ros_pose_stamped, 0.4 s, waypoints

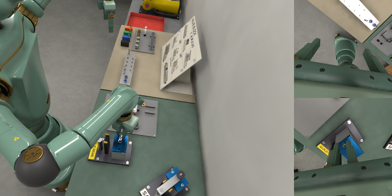R 496 -283 973, -1 -6 -100, 78 -63 3, 17. L 466 240 1146, 0 0 -100, 17 -98 0, 110. Base. Camera 447 -652 1653, 20 61 -76, 98 -16 13
right_pose: {position: {x: 0.4959, y: -0.2831, z: 0.9732}, orientation: {x: 0.903, y: 0.429, z: -0.020, w: 0.024}}
right_gripper: {position: 0.0169}
left_pose: {position: {x: 0.4658, y: 0.2397, z: 1.1461}, orientation: {x: 0.996, y: 0.087, z: -0.001, w: 0.001}}
left_gripper: {position: 0.1100}
base: {forward: 0.0000, left: 0.0000, turn_left: 0.000}

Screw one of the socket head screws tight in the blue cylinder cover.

right_pose: {position: {x: 0.4944, y: -0.2874, z: 0.9679}, orientation: {x: 0.637, y: 0.770, z: -0.029, w: 0.013}}
base: {forward: 0.0000, left: -0.0001, turn_left: 0.000}
